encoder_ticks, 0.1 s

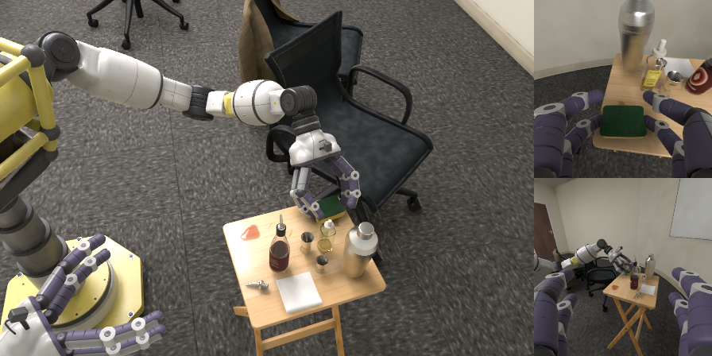R joints 25 28 -7 130 83 -63 69, 629 -111 922, 38 92 -11, 93 -38 2, 202, tips 29 -117 235, 29 116 235, -29 116 235, -29 -116 235. L joints 39 38 -12 92 -113 75 -115, 911 434 706, 59 -50 -64, -64 -76 0, 82, tips 29 54 235, 29 -53 235, -29 -53 234, -29 54 235. Torso joints 392. Camera 1059 -331 1739, -28 58 -77, 90 44 1
2329,2368,1967,3528,2996,1334,2828,202,29,-117,235,29,116,235,-29,116,235,-29,-116,235,2486,2482,1914,3095,758,2901,744,82,29,54,235,29,-53,235,-29,-53,234,-29,54,235,392

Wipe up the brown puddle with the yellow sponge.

2329,2368,1968,3529,2996,1334,2828,202,29,-117,235,29,116,235,-29,116,235,-29,-116,235,2525,2462,1899,3035,749,2897,717,81,29,54,235,29,-54,235,-29,-50,234,-29,50,234,392
